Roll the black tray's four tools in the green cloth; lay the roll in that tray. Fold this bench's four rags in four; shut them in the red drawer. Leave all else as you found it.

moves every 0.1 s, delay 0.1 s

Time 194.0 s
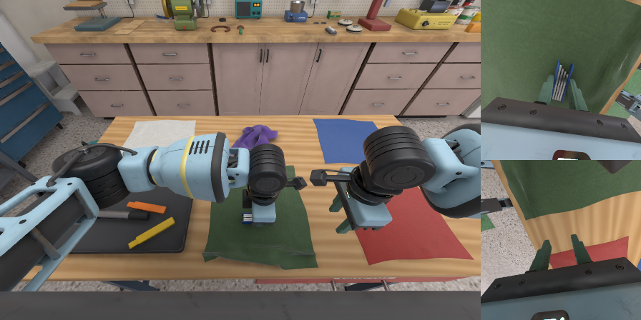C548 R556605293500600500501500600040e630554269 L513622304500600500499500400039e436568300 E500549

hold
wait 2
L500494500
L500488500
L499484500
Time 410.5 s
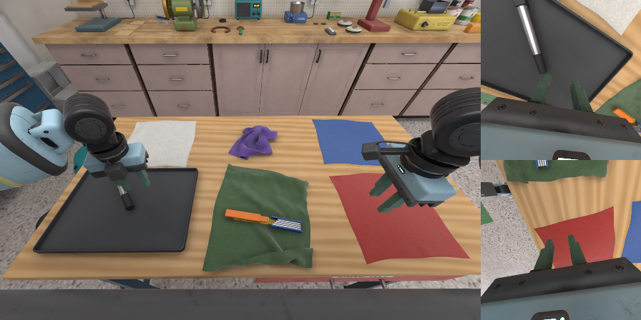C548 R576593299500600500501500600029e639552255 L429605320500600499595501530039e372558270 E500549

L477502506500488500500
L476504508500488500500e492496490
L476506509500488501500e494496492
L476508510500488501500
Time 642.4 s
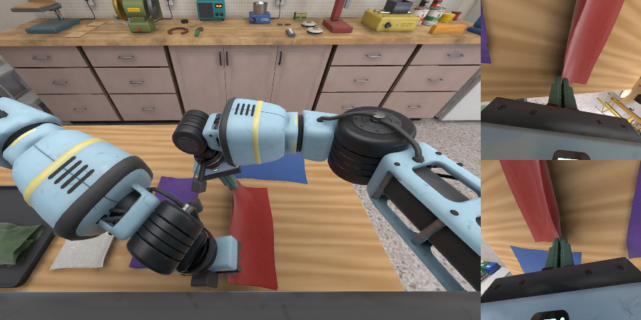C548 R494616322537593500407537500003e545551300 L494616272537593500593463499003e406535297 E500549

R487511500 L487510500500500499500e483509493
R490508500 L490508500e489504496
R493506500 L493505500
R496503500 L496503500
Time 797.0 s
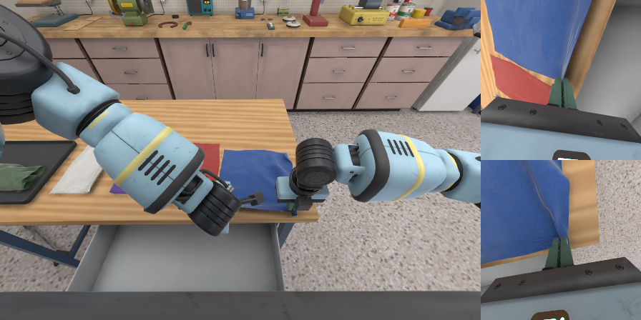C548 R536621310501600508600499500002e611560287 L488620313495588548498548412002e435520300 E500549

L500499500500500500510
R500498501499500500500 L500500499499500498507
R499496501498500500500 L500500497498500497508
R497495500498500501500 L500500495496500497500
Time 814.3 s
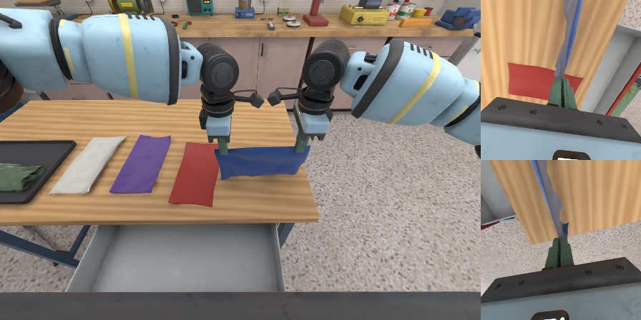C548 R540590337500600500501500600003e603542293 L490590337501600499499499400002e426518298 E500549

hold
hold
hold
R500500507 L500500508501500501500
R501500515 L501500516
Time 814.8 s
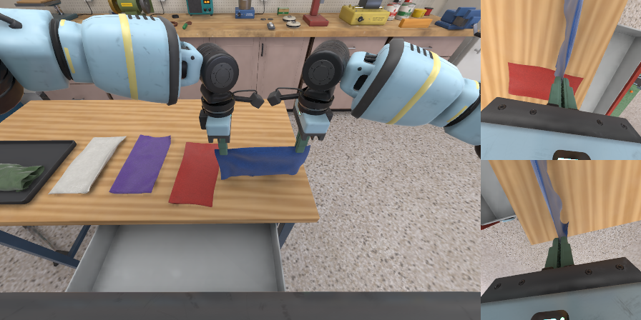C548 R540590337500600500501500600003e603542294 L490590337501600499499499400002e426518298 E500549

R501501520499500500500 L501500521e512504503
R501501521 L501501521e513505503
R501500520 L501500520e512506503
R501499516 L501500516501500500500
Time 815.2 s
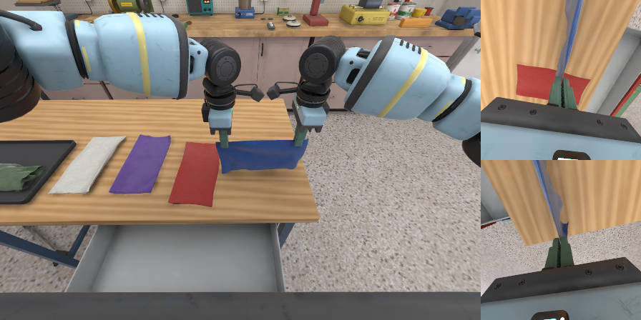C548 R540590347500600500501500600003e598542296 L490590347500600500499500400002e431520300 E500549

R501505507502500500500 L500506508502500501500
R500505501505500500500 L501505501505500500500
R500512493508500500500 L500511492508500500500
R500516488509500500500 L499515487510500500500
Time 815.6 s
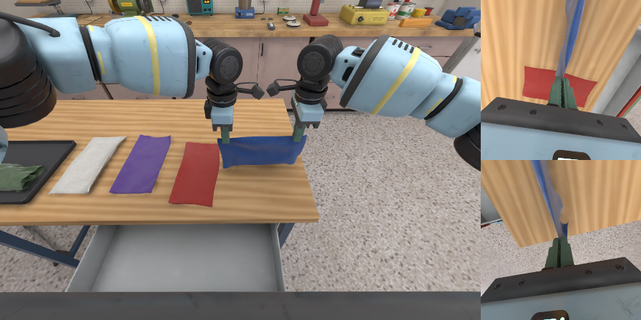C548 R540592348500600504501496600003e599543295 L491592348500600505499505400002e431520300 E500549

R500515485509500500500 L500515484509500500500
R500513484508500500500 L500513483507500500500
R500512483507500500500 L500512482506500500500e495491497
R500513483506500500500 L500512482505500499500e497491497
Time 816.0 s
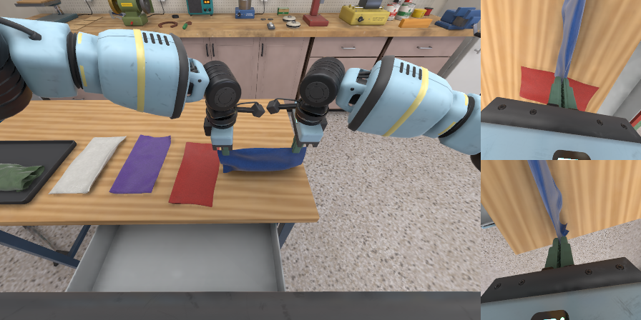C548 R540598342500599517501483599003e607547291 L491599342499598517499517402002e427517298 E500549

R500512484506500500500 L500512483506500500500
R500512485506500500500 L500513484506500500500
R500514485506500500500 L500513484506500500500
R500514485506500500500 L500513485506500500500
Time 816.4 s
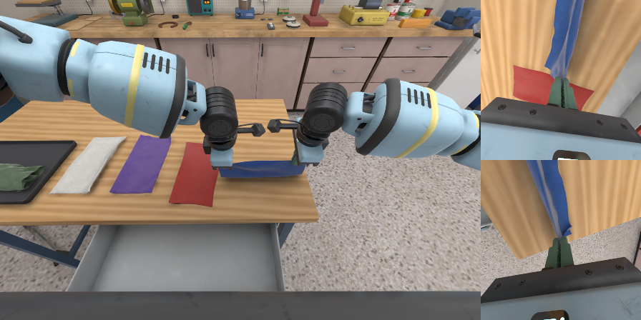C548 R540605334500596527501473596003e611550288 L491605334500596527500527404002e427515298 E500549

R500514485506500499500 L500513485506500500500
R500514485506500499500 L500514484507500500500
R501513485508500500500 L500513484508500500500
R501513484508500500500 L499513484508500500500
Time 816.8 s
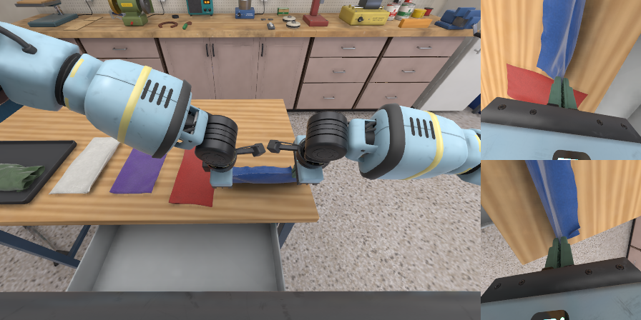C548 R540610328500594535501465594003e614554286 L491610328500593536500536407002e429515298 E500549

R500513484508500499500e505507496 L500513484508500500500e511502502
R500513485508500499500e503507497 L499513484507500500500e512503502
R500512485506500500500 L500512484505500500500
R500512484504500500500 L500511484504500500500
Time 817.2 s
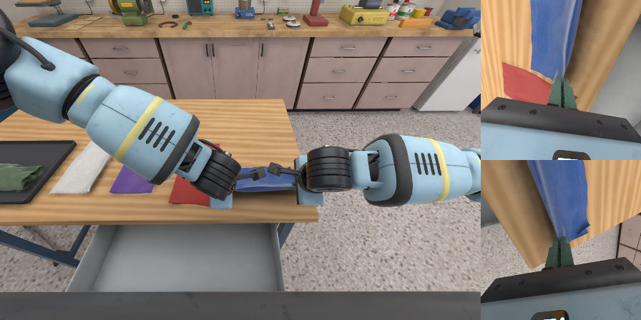C548 R540615321500589546500454589003e616557284 L490615321500589546500546411002e433516299 E500549

R500512485 L500511485
R500511486500500500511 L500511486500500500511
R500507489498500500500 L500507488498500500500
R500503490495500500517 L500502490496500500517
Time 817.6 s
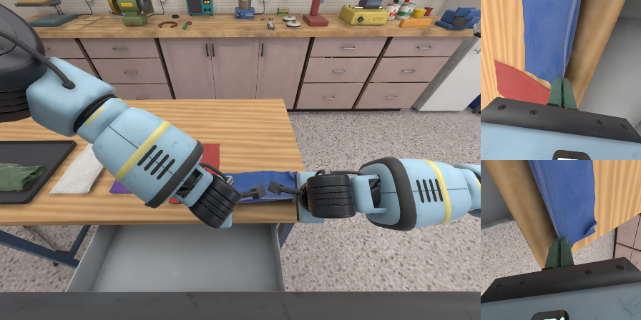C548 R540620315500588547501453588013e616560282 L491620315500588548499548412013e435520300 E500549

R500500489492500500500 L500500490492500500500
R499499488489500500500 L500499488489500500500
R499499486487500500500 L500499485487500500500
R500499483486500500500 L499499483486500501500
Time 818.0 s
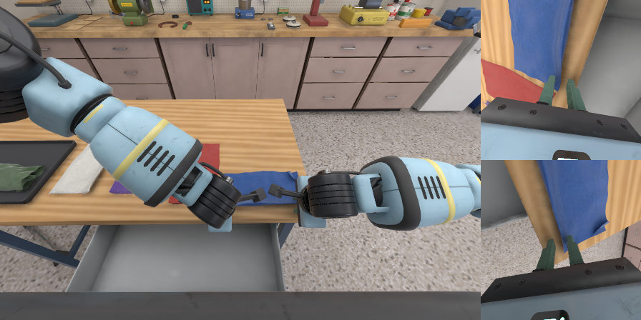C548 R540620310500593536501464593023e616559283 L490620310500593537500537407023e432519299 E500549

R500498484486500501500 L500498485486500500500
R500496487488500501500 L501495488488500500503
R499490491490500500500e499490503 L500490491491500500500e494493497
R500485494492500500503 L500485495493500500500e493491497
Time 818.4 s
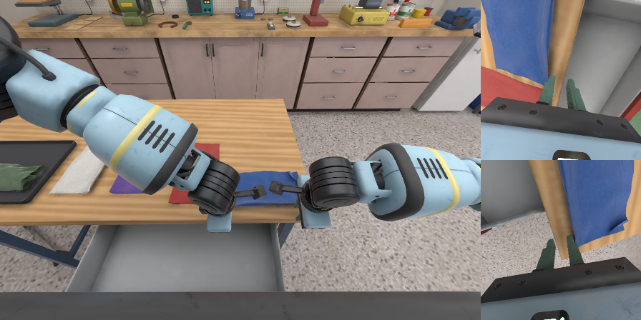C548 R540619303500598517501483598023e616557283 L491619304500598518499518402026e429517299 E500549

R500484497494500500500 L500485497494500500500e493493497
R500488498496500500500 L500488498496500500500e494495498
R499492499 L500492499498500500500e497497499
Le499499499
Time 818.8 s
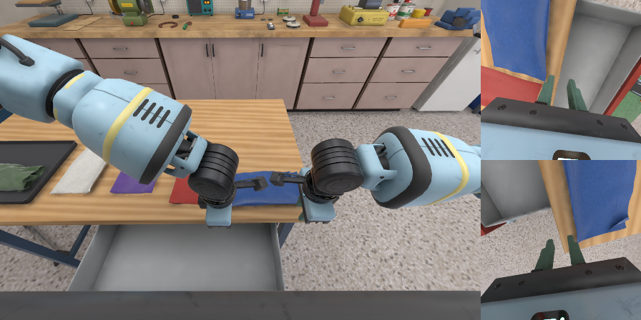C548 R540613303500600510501490600026e616554284 L491613303500599511499511401026e427516298 E500549

hold
hold
L500500498500497500500
L500500496500495500500
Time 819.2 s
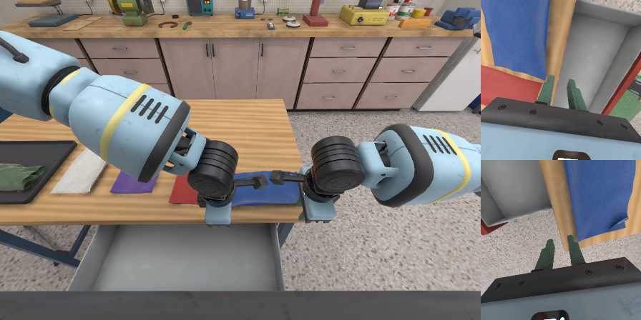C548 R540613302500600510501490600026e616554284 L491613302500599510501510401026e427515298 E500549

L500501494499493499500
L500501493499491499497
L500501491499489499500
L500501490499488499500
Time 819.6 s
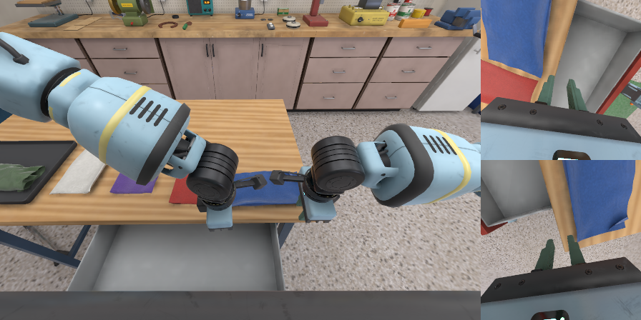C548 R540613302500600510501490600026e616554284 L491613299500600509514509401023e427515298 E500549

L500502489498487499500e502499500
L501502488498486499500e503499500
L501502487498485499500e504499500
L500503487498485499497
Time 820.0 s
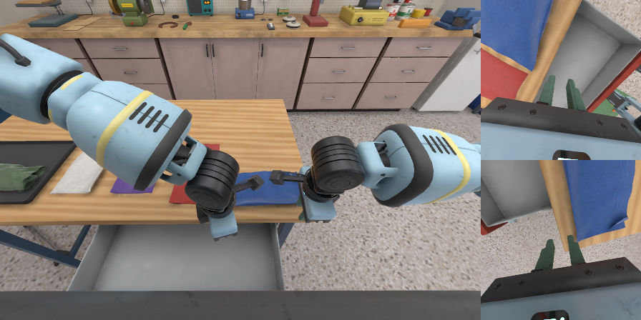C548 R540613302500600510501490600026e616554284 L491614295500600507532507405023e428515298 E500549

L500503487498485499500
L500503487498485499500
L501503487497485500500
L501503487497484500500
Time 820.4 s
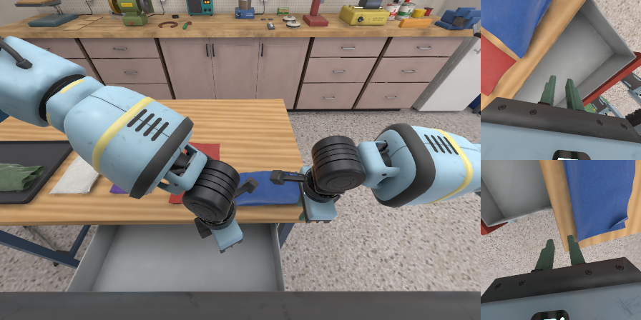C548 R540612302500600510501490600026e616553284 L491615289500600504552504415020e429516298 E500549

L501503488497485500500
L500504489497486500500e504501501
L500505489497486500500
L501505489496486500500
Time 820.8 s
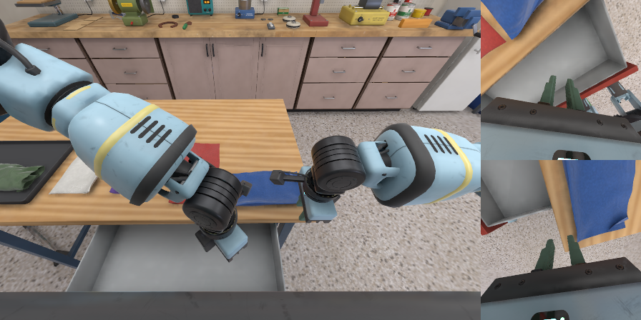C548 R540612302500600510501490600026e616553284 L491616284500600500570500429020e431517299 E500549

L502506489495486500500
L502508490495485501500
L502509490494485502500
L502510489494485502500
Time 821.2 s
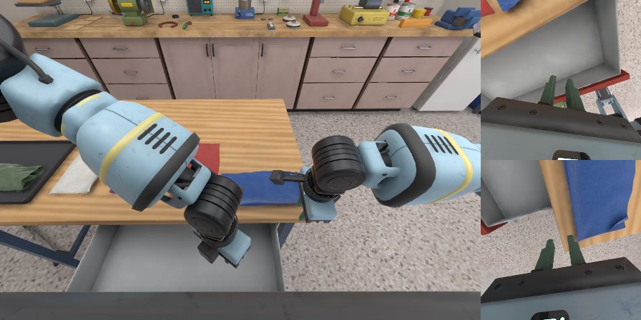C548 R540612302500600510501490600026e616553284 L492619279500600493584496446020e432521300 E500549

L502510489494485501500
L502511489494486502500
L502512490493486502500e504511503
L502513490494487502500e504511503
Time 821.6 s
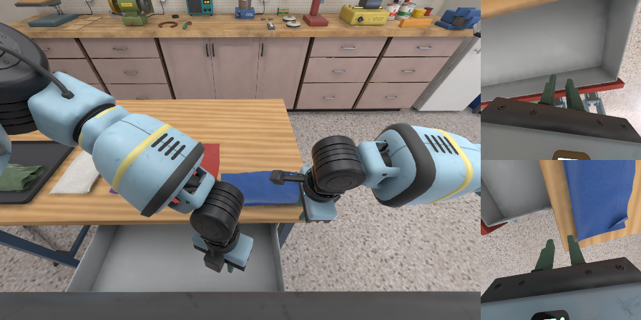C548 R540612302500600510501490600026e616554284 L493624274499599483594495466020e433526301 E500549

L502513490495487503500
L502513490496488503500
L501514489497490502500
L500515490498491502500
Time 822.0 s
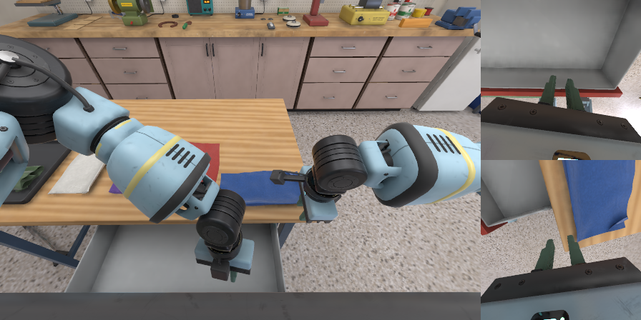C548 R540612302500600510501490600026e616553284 L493630269500597476599497486020e435531302 E500549

L500517489499492502500
L500518489500492502500
L500517489500494502500
L500514492500496501500
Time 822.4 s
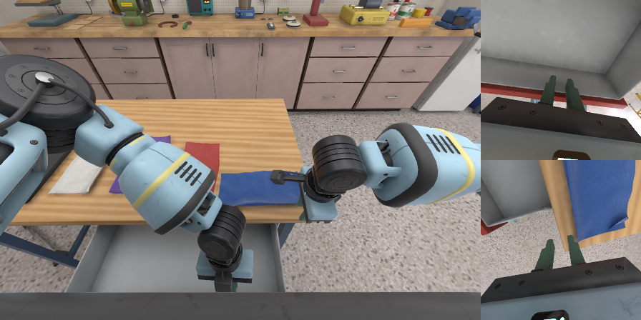C548 R540612302500600510501490600026e616553284 L493637265500597475600499497020e439537303 E500549

L500509495e506504500
L500503499500499500500
hold
hold
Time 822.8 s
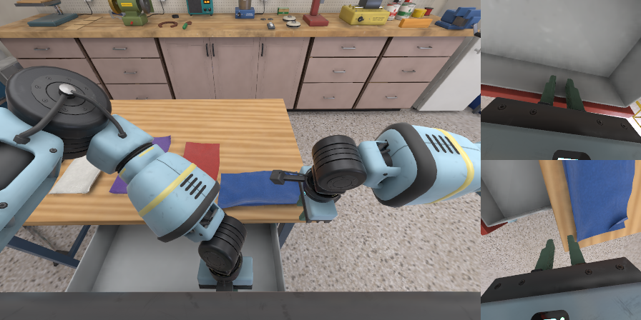C548 R540612302500600510501490600026e616553284 L493640264500597475600500500020e440538303 E500549

hold
L500500499
L500500497
L500500495
L500500495
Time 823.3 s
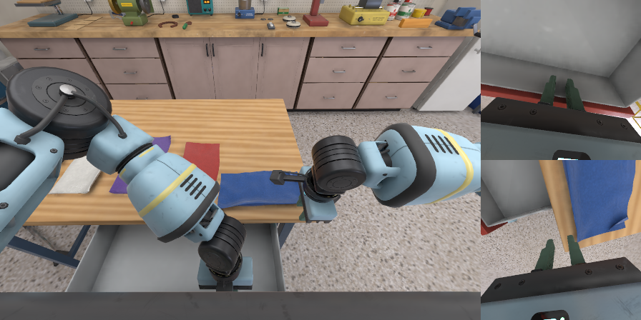C548 R540612302500600510501490600026e616553284 L493640263500597475600500500020e441538303 E500549

L500500494
L500500493
L500500491
L500500488
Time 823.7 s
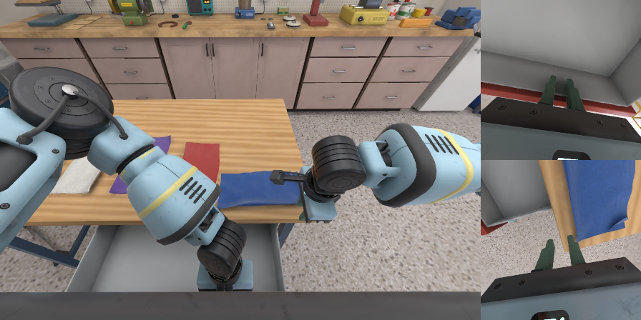C548 R540612302500600510501490600026e616553284 L494640262500597476600500500020e441538303 E500549

L500500486
L500500485
L500500486
L500500485498501500500
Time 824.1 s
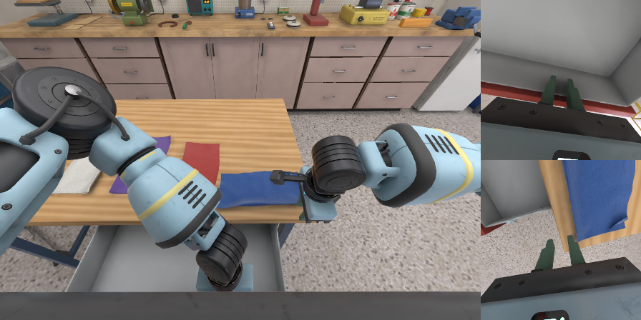C548 R540612302500600510501490600026e616553284 L494640260500597477600500500020e442538303 E500549

L500500485
L500500485
L500500485
L500500485
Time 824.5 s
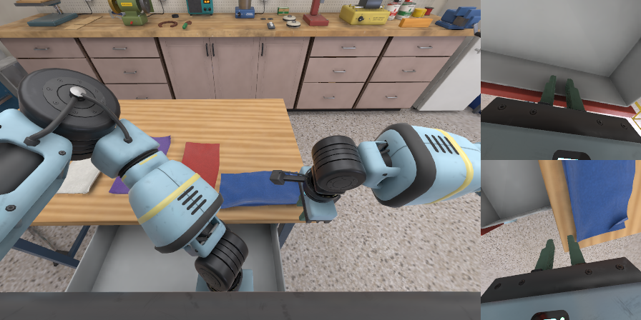C548 R540612302500600510501490600026e616553284 L494640258500597477600500501020e444539303 E500549

L500500485
L500500485e505501500
L500500485
L499499486
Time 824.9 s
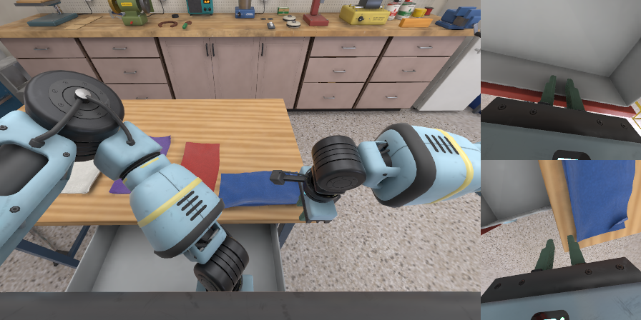C548 R540612302500600510501490600026e616553284 L494641255500597477600500500020e445539302 E500549

L499499486
L500499485
L500499485
L499499485
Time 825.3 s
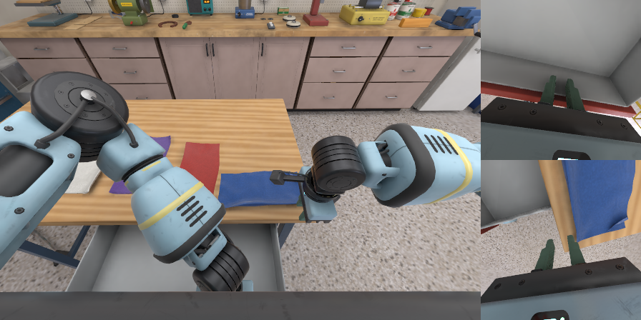C548 R540613302500600510501490600026e616553284 L494641252500597478600500501020e446540302 E500549

L499499485
L499499485
L499499485
L499499485
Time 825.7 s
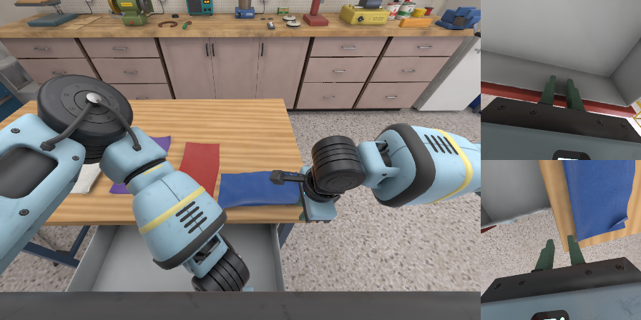C548 R540613302500600510501490600026e616553284 L494641250500597478600500501020e447541302 E500549

L499499485
L499499485
L499499485
L499499485
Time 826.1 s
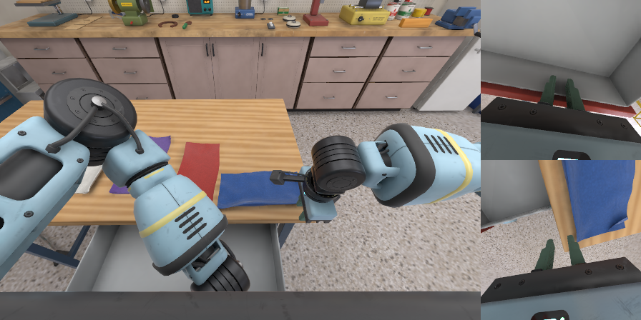C548 R540613302500600510501490600026e616553284 L494641248500597478600500501020e449542302 E500549

L499499485
L499499485e506502499
L499499485
L499499486
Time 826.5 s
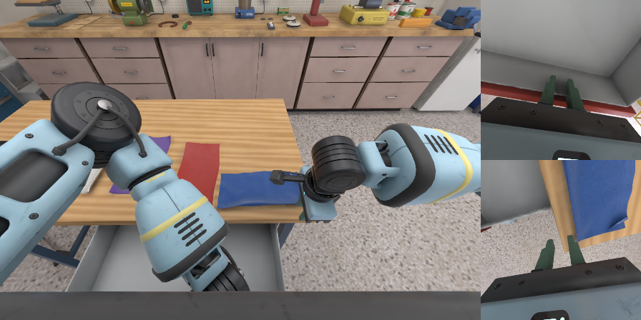C548 R540613302500600510501490600026e616553284 L494641245500597478600500501020e450543302 E500549

L499499486
L499499487
L499499487
hold
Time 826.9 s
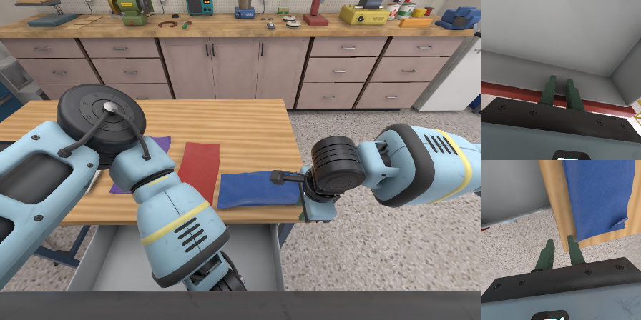C548 R540613302500600510501490600026e616554284 L494641243500597478600500501020e451544302 E500549

hold
L499499491
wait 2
R501499500499498500500 L499499492
R502497502498496500503 L498498493
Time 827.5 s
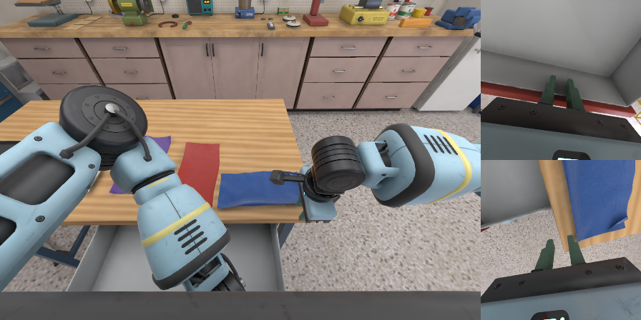C548 R540613302500600509500491600026e616553284 L494641243500597478600500501020e451544302 E500549

R502494504497493500500 L498496496498502500500
R502492505497491499503 L498494499499502500503
R502491507496489499500 L499493502
R501491509496487500503 L500492506500501499505
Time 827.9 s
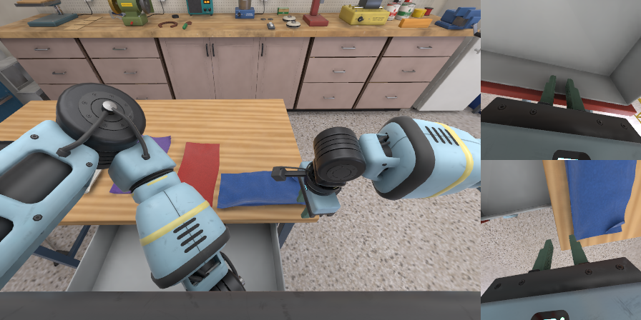C548 R541610304500600505489495599032e616551284 L493640243500597477600500499024e450542302 E500549

R501491510496487500500 L500492509
R501492510497487500504 L500492510501500500503
R500492511497487500500 L500490509
R500491512498487500504 L500486509502501500503
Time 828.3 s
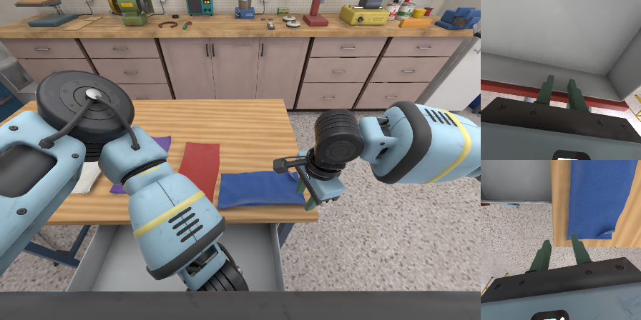C548 R541606309499600500470500595039e615550285 L493636247500598478600500499028e448537303 E500549

R499490513499487500500 L501481510503500500500e497478498
R499490514499486500504 L502477511503500500504
R498491515499486500500 L503475512503500500500
R497492516499486500500 L502474513503500500503
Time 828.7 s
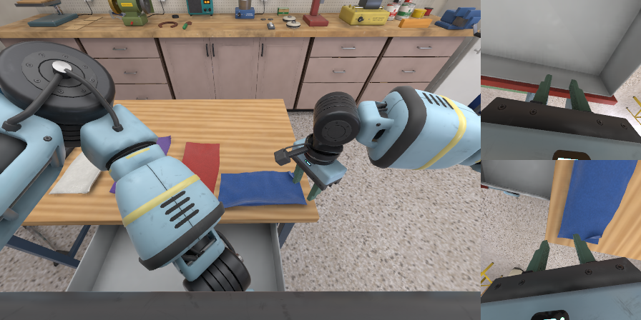C548 R541602316500600498449502586047e612547287 L494626252500598483600500499035e445527301 E500549

R497493516498485500500 L503475513503500500500
R497494516498485501500 L503476514503500501503
R496496515499486501500 L504479516503500501500
R496498515499486501503 L505482518504500500500
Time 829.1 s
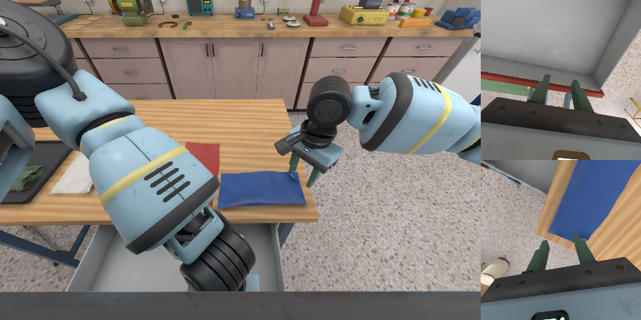C548 R540599322500600495433503574047e609547290 L495616257500599486600500499041e441518299 E500549

R494499515498486501500e488496508 L506484521504500500500e494484496
R493500516497486501500 L507485524505500500505e495485495
R492500516496485501500 L509486527505500500500e496490496
R490500517496485501500 L511487530505500500500e498490496
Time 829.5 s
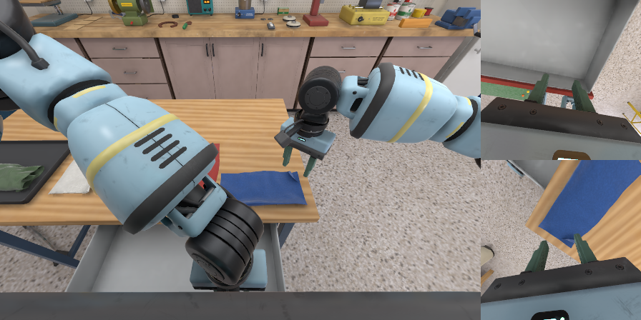C548 R536599329500600491417505556050e602545294 L499608268500600494600500499046e439513297 E500549

R489502516496486502500 L512488533506500500500
R488500515496486502500 L513488535506500500503
R488500513497486502500 L513490534506500500500
R486500511497487502500 L514492534506500500500
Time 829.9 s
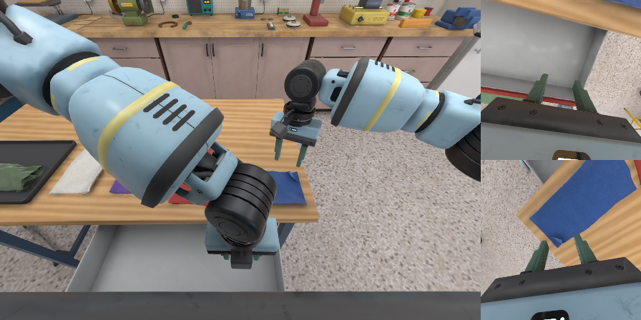C548 R532599335500599486408506539050e593546298 L503603280500600501600500499049e439510296 E500549

R486500508498488502500 L513494534505500500500
R487501505499488502500 L512497532504500500500
R486504502500488502500 L512501532504500500500e507502501
R485507501500489502500 L513505534504500500500
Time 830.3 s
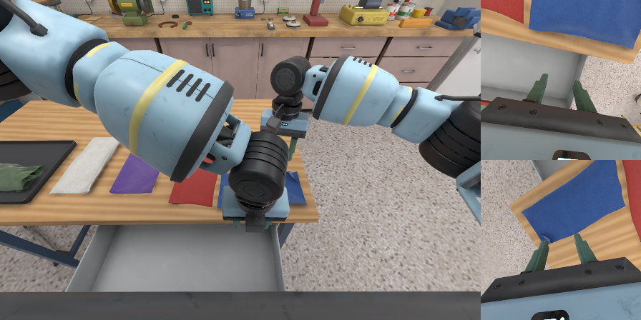C548 R526599338500599483402504521050e586547300 L509601295500600508600501499049e442511297 E500549

R484511500500490502500 L513507535504500499500
R484514500500490502500 L513509533504500499500
R485513500500491501500 L511509529504500500500
R488511500500494501500 L508508522
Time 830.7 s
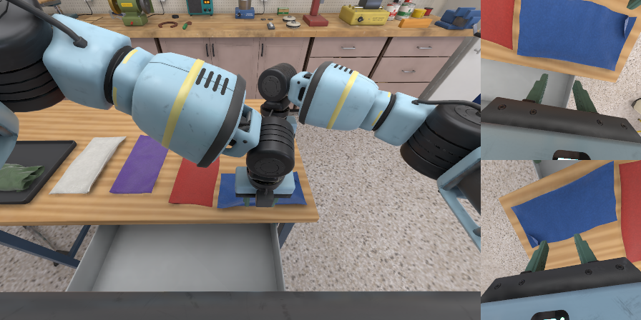C548 R519604338500598483400501505050e580550301 L514604309500599513600500499049e446516298 E500549

R492507499501496501500 L505505514
hold
R500500500500500500500
hold
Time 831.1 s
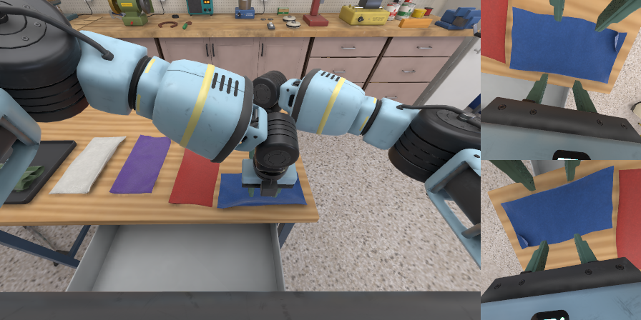C548 R516606338500599483400500500050e579551301 L516606314500599514600501498049e447519299 E500549

hold
hold
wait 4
R500504500 L500504501501500500500
R500508501 L501509502501500500503e505502500
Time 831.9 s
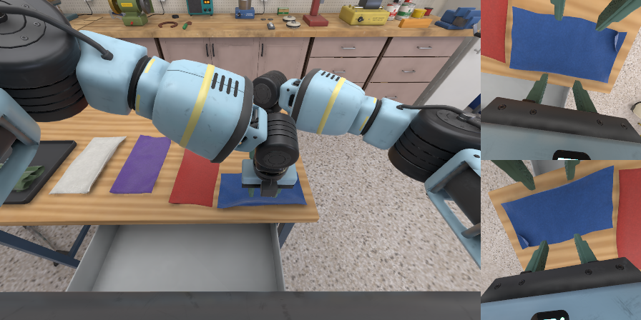C548 R516607338500599483400500501050e579551301 L516607314500599515600500499049e447519299 E500549

R499513501499500500500 L501513503501500500500
R499515501499500500503 L501515504502500499500
R499517501499500500500 L500517505502500499500
R499517501499500500500 L500518505502499500500
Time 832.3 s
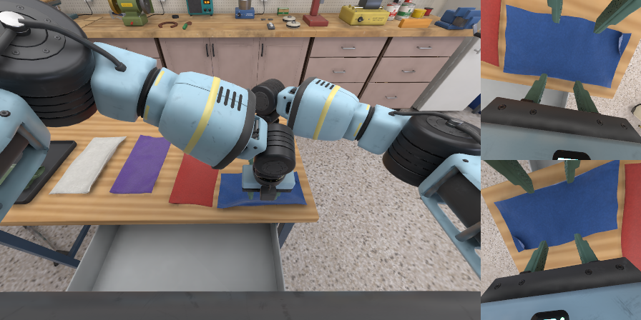C548 R516613339500598482400500501053e577555301 L516613316500598517600500499052e449522300 E500549

R499517501 L501517504502499500500
R500516501499500500500 L501516504502500500503
R500513500 L500513503
R499509500 L500509502501500500500e504502500
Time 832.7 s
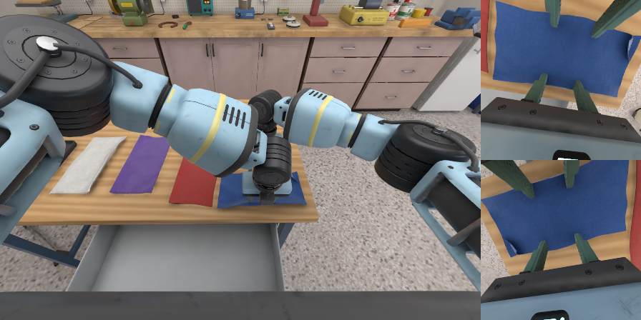C548 R516620339500598480400500501053e575558301 L516620318500598519600500499055e451526300 E500549

R499504501e499499501 L500504502
Re499497501
hold
R500501499
